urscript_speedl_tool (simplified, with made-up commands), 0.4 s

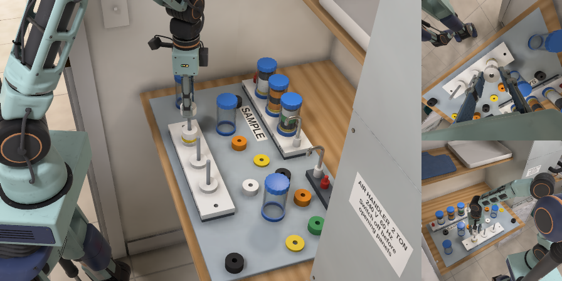R -52 819 1017, 0 100 0, 5 0 100, 41. Base. Camera 989, 0 68 73, 100 -1 0

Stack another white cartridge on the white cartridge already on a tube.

speedl(in_tool([-0.003, 0.000, 0.071, 0.00, 0.00, 0.00]), a=5)
rq_move(186)
set_base([0.000, 0.000, 0.000])
